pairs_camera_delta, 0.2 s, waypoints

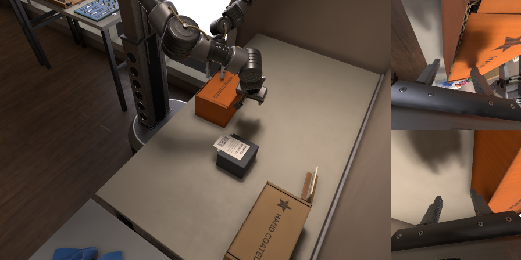R 235 -127 1138, 22 23 95, -89 -36 29, 60. L 86 -237 1208, -10 99 11, 78 15 -61, 67. Base. Camera 884, 1 -65 -76

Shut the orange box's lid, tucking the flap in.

R: position x=+3 y=-5 z=-7 rotation rx=+0.0 ry=-0.3 rz=-0.4 | L: position x=-2 y=-6 z=-4 rotation rx=+0.4 ry=-0.1 rz=+0.0 grip=-1
